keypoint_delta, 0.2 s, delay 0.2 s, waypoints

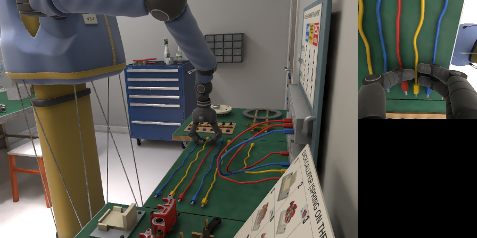R 96 496 1249, 1 100 5, -95 -1 32, 4, tips 0 -17 158, 15 8 161, -15 13 160. Base. Camera 499, -1 29 96, 100 5 0

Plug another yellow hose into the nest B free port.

R500473500497501501506501498t500507497i500495497m500496498 B500500500
